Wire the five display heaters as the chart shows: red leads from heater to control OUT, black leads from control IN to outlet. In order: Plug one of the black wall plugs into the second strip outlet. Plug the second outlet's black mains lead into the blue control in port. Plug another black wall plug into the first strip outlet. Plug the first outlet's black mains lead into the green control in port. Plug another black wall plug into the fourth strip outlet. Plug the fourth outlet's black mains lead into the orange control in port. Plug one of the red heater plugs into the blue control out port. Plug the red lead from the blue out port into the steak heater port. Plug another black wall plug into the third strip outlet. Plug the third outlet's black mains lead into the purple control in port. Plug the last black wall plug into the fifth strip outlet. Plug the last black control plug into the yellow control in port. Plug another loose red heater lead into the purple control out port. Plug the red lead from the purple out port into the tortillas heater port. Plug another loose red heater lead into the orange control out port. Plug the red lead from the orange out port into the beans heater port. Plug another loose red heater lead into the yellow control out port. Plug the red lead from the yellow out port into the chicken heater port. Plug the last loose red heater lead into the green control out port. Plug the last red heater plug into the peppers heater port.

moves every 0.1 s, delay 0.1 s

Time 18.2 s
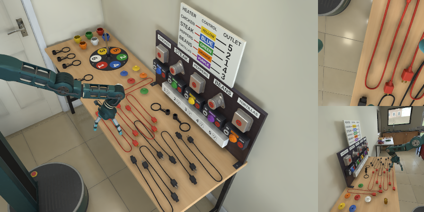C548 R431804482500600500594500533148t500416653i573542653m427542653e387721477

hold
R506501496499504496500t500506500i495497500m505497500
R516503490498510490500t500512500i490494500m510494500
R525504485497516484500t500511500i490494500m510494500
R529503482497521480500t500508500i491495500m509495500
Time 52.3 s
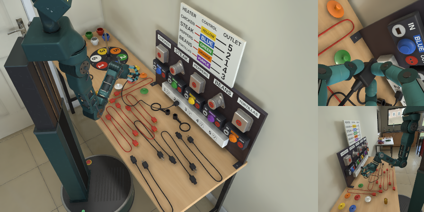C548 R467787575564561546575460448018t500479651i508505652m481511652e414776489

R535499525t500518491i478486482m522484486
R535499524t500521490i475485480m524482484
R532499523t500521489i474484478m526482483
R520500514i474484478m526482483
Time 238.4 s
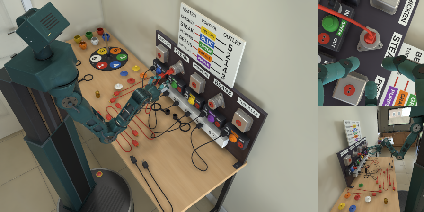C548 R504752516552509585517401500040t500471653i524514652m476514652e434776449

R500480499e498480499
R500479499e499479499
R500477500e499479500
R500478500e499479500
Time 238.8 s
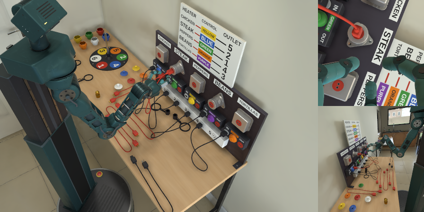C548 R504741515552509585517401500040t500471653i524514652m476514652e434764448

R500479500e499479500
R500482500e496480499
R500488500e495484498
hold
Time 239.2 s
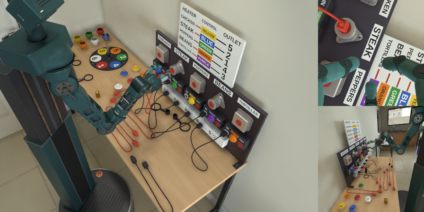C548 R504733516552509585517401500040t500471653i524514652m476514652e433756448

R500499500
hold
hold
hold
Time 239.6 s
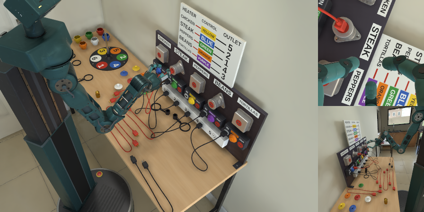C548 R504732516552509585517401500040t500471653i524514652m476514652e433755448

B500500501
B503500506
B508500516
B513500527
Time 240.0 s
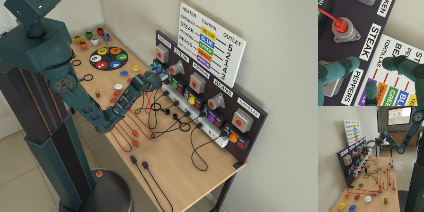C548 R504732517551509586517401500040t500471653i524514652m476514652e435755448

R502501500 B518501538
B522501547
R501500501 B527501555
R500500501 B530502561
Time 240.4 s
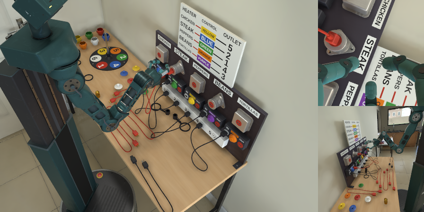C548 R502732526542509590517401502040t500471653i524514652m476514652e440755451

B533502569
B535502574
B537503577
B539503581
